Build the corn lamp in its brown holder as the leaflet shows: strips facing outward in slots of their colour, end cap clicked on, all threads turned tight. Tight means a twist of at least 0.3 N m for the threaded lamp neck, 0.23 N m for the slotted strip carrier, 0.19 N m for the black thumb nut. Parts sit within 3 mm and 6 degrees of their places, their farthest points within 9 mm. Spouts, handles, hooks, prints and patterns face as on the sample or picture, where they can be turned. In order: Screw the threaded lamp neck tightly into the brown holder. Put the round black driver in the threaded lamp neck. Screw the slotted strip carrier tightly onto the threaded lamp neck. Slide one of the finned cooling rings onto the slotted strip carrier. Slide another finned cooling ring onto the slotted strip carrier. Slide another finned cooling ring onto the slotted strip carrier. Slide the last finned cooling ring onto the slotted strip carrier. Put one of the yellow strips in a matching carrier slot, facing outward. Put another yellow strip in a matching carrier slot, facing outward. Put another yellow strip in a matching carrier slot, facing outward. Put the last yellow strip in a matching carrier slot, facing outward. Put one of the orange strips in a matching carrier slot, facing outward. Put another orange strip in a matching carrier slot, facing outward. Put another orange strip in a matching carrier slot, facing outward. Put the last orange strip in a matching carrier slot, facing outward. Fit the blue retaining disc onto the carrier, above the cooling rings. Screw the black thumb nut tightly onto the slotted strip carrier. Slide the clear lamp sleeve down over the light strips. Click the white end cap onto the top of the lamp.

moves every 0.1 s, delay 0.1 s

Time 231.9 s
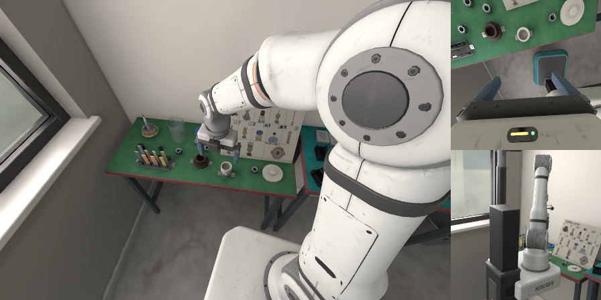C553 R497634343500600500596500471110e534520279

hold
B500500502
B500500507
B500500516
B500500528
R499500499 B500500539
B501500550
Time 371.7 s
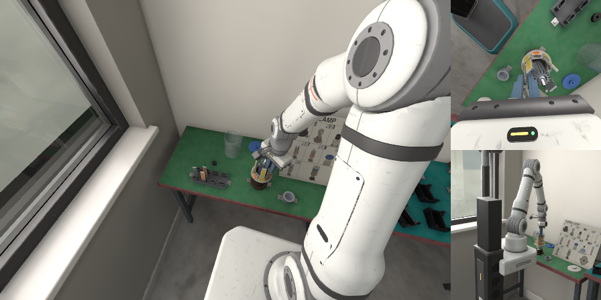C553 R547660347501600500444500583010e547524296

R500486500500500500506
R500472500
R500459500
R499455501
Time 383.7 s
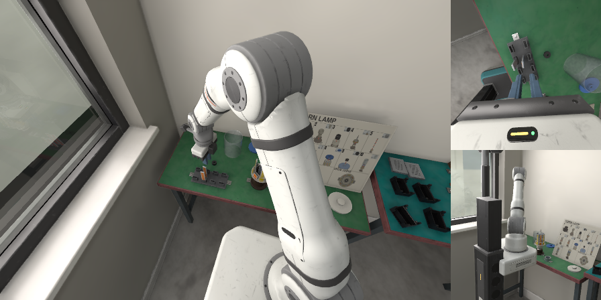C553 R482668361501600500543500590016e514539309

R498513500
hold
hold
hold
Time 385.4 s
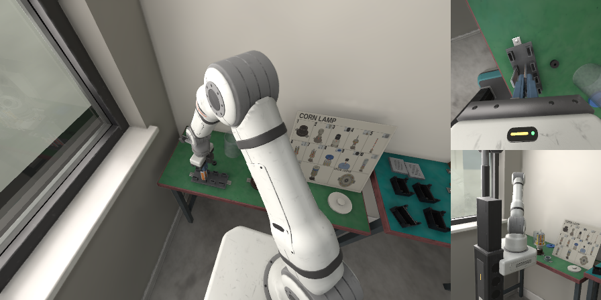C553 R480682361501600500541500591004e508547316

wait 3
R500488500
R501475501500501500500
R505462504500506501500
R511459508500513500500
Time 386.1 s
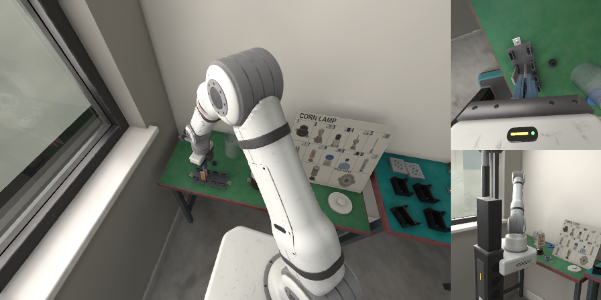C553 R480677361501600500542500591004e510545313

R519462513500525500500
R526470515500536500500
R532477515499542500500
R536482514499542500500
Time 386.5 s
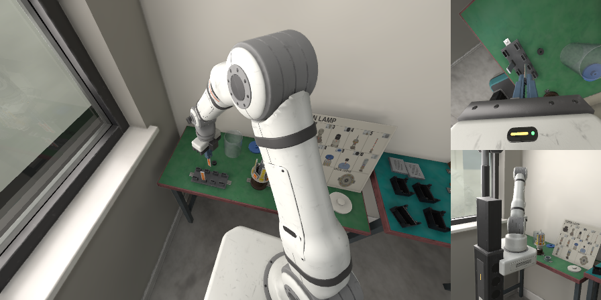C553 R487662366500600500568500573004e518537309

R538484512500542500500
R539486508500542500500
R540488504500543500500
R541490501500543499500
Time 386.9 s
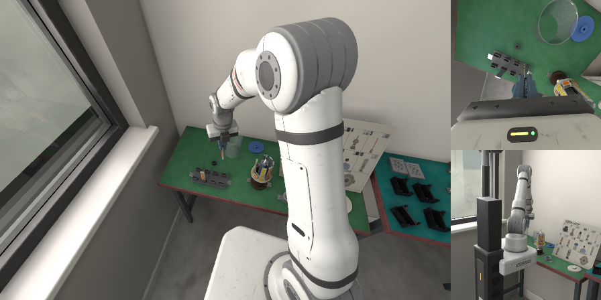C553 R502655371500600499598501522004e527533308

R541491498500542499500
R540491494500542500500
R540493489500543500500
R540495486499542500500
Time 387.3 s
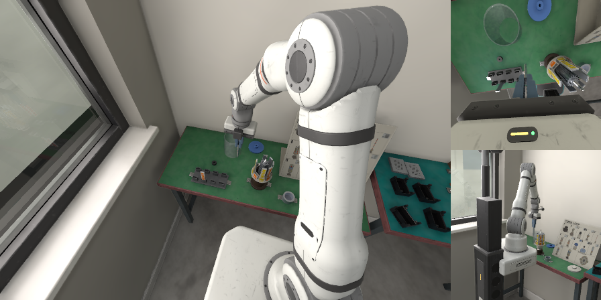C553 R518652370499600500593500463004e535530304

R538498482499537500500
R535501481500530500500
R525506484500518499500
R514509490500507499500
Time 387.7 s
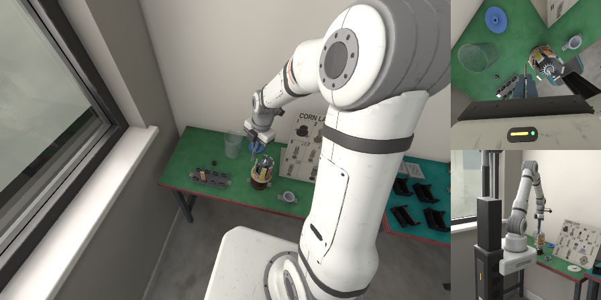C553 R534651363499600499561500421004e543526299

R505508495
R501503498500500500500
hold
hold
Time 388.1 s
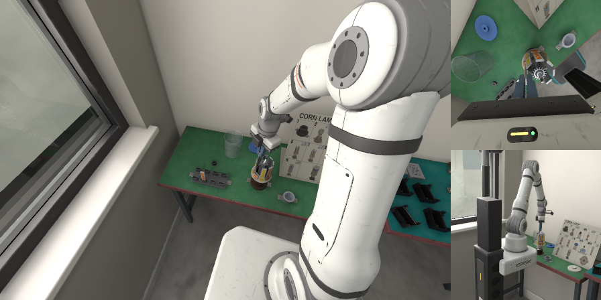C553 R538653360499600500556500417004e544526298

R499502501
R499505501
R500510500
R500513500
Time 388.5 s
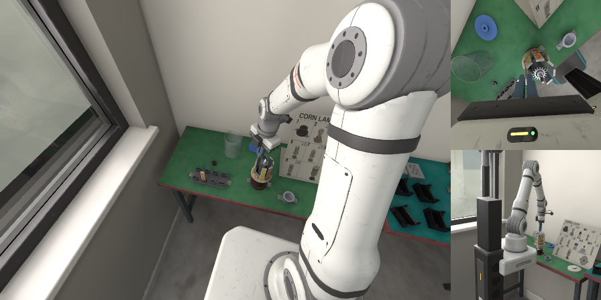C553 R537654361499600500556500417004e544526299

R500515500
R500514500
R500509500
hold
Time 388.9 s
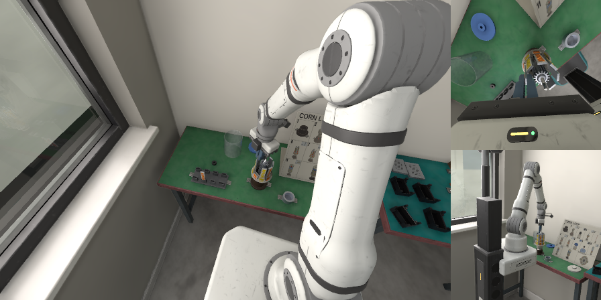C553 R537660361499600499556500417004e543528303

hold
hold
hold
hold
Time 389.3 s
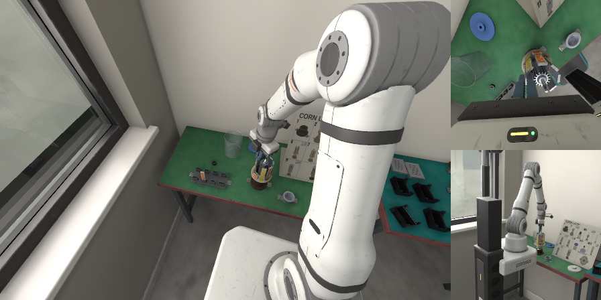C553 R537661361499600500556500417004e543529304

R500500500500500500510
R500500500500500500506
hold
hold
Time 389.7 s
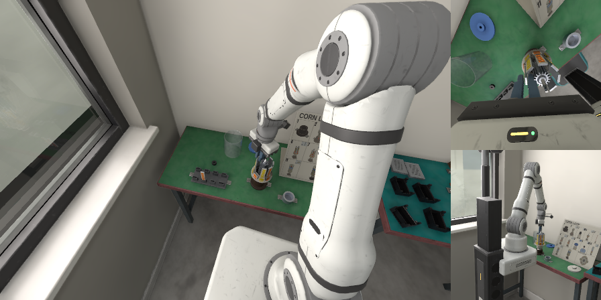C553 R537661361499600500556500417014e543529304

hold
hold
R500500500
hold
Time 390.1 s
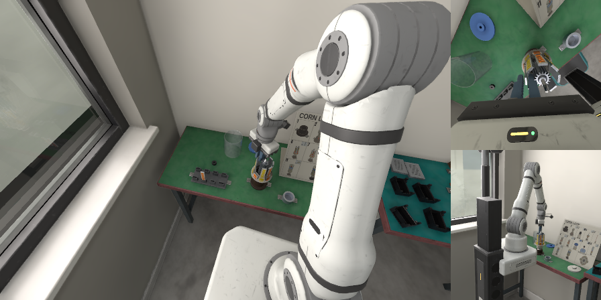C553 R537661361499600500556500417010e543529304

hold
hold
R500489500
R498480500
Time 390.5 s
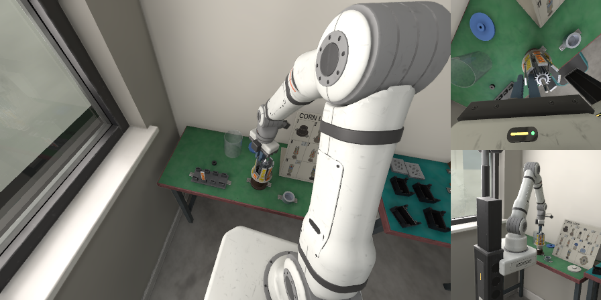C553 R537661361499600500556500417010e543529304

R490478499500502500500
R478485497500504500506
R462494496500511500500
R450500495500518500500
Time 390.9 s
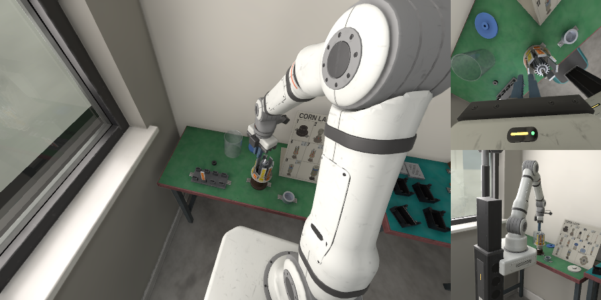C553 R533653360499600500554500416010e542526299

R444505494500522500500
R443509495500523500500
R443511494500524501500
R444514494500524501500
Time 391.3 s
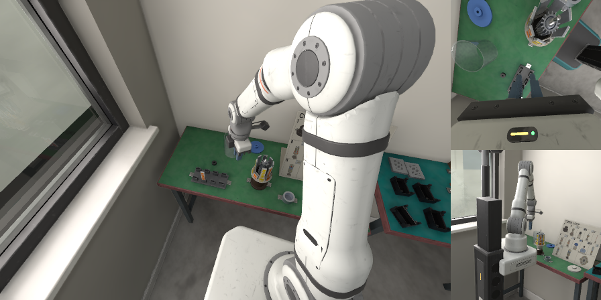C553 R512655358500600500528500404016e532527299

R445517494500524501500
R447521495499524500500
R452527495500522500500
R459531496500519500500
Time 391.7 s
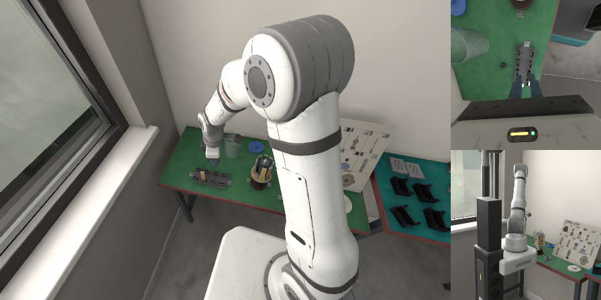C553 R490662356500600500495500400016e520533303

R474530497500512501500
R488525499
R497515500500501501500
hold
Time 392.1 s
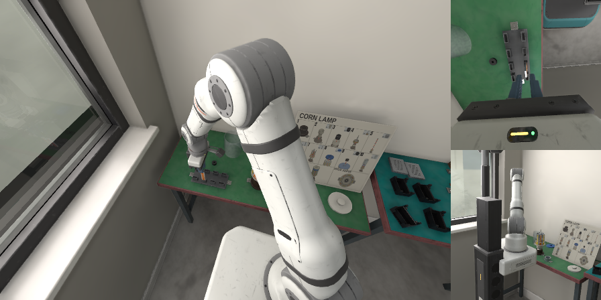C553 R478673355501600499477500403016e510541309

hold
hold
hold
R501504500
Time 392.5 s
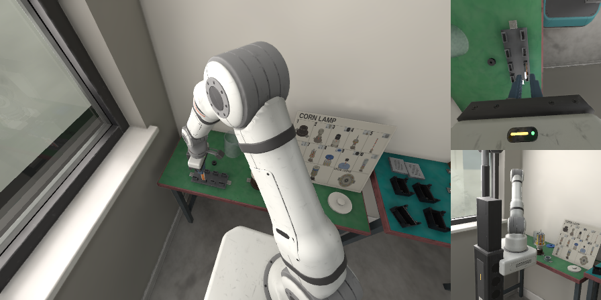C553 R477675355500600499477499403016e509542309

R501508500500499500500
R501512500
R500512501
R500511500
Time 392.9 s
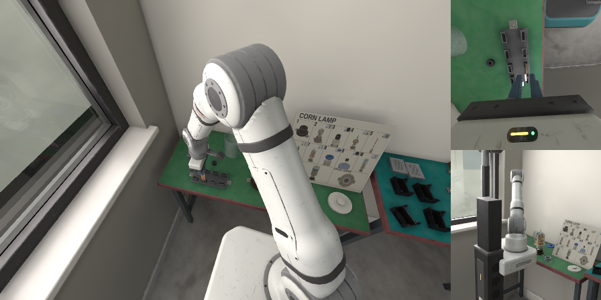C553 R478678355500600499478499403016e508543311

R500509500
R500505500
R500502500
hold
